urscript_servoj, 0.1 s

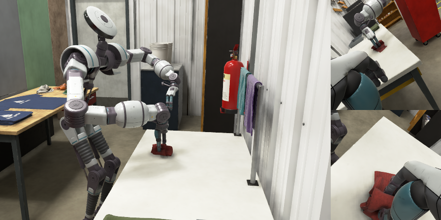R joints 72 51 -63 100 88 -76 -63, 625 -220 832, 5 -19 -98, -22 96 -20, 17, tips 22 41 153, 29 78 154, 6 79 154. L joints 78 93 -81 122 127 -42 -73, 455 355 923, 4 -17 -98, -26 95 -17, 76, tips 21 -10 153, 30 -106 155, 6 -106 154. Torso joints 489. Base. Camera 1280 -1706 1502, -37 89 -26, 92 39 0
servoj([1.2580, 0.8879, -1.1034, 1.7427, 1.5351, -1.3240, -1.0920]) # right
rq_move(219) # right
set_thumb([0.022, 0.041, 0.153]) # right
set_index([0.029, 0.078, 0.154]) # right
set_middle([0.006, 0.079, 0.154]) # right
servoj([1.3583, 1.6159, -1.4112, 2.1238, 2.2101, -0.7275, -1.2728]) # left
rq_move(91) # left
set_thumb([0.021, -0.010, 0.153]) # left
set_index([0.030, -0.106, 0.155]) # left
set_middle([0.006, -0.106, 0.154]) # left
set_torso([0.489])
set_base([0.000, 0.000, 0.0000])

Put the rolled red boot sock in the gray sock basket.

servoj([1.2522, 0.9004, -1.0748, 1.7400, 1.5930, -1.3207, -1.1211]) # right
rq_move(250) # right
set_thumb([0.022, 0.044, 0.152]) # right
set_index([0.029, 0.075, 0.153]) # right
set_middle([0.006, 0.077, 0.154]) # right
set_index([0.030, -0.107, 0.155]) # left
